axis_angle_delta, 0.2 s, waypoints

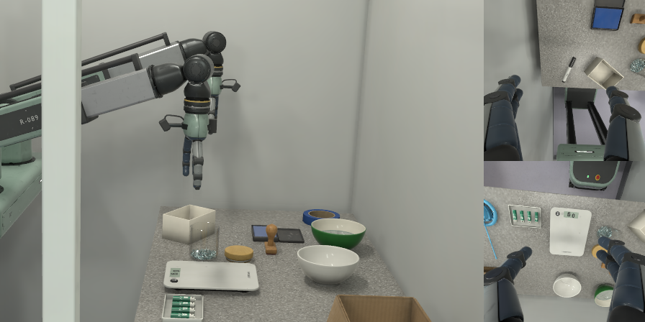R 578 -254 262, 0 -1 -100, -14 99 0, 101, tips 0 -60 146, 12 59 147, -12 59 147. L 615 284 288, 0 0 -100, 0 -100 0, 126, tips 0 75 145, 12 -74 147, -12 -74 147. Camera 595 -1936 672, 5 98 -21, 100 -4 5

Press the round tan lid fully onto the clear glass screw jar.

right position: 4.0 5.7 -3.6; rotation: 0.01 -0.06 1.00 8.0; gripper: 9.4; thumb: 0.0 0.0 0.1; index: 0.0 -0.2 0.0; middle: 0.0 -0.2 0.0
left position: 0.0 0.1 0.0; rotation: 0.98 -0.06 0.17 0.1
